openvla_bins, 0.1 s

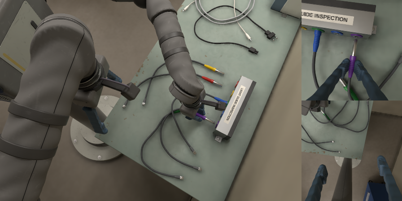R -110 9 542, 7 35 94, -21 92 -33, 124. L 188 57 813, 35 38 86, -49 85 -18, 11. Camera 829, -7 -35 -93

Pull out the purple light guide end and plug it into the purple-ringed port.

128 128 128 128 128 128 255 130 128 128 128 128 128 1
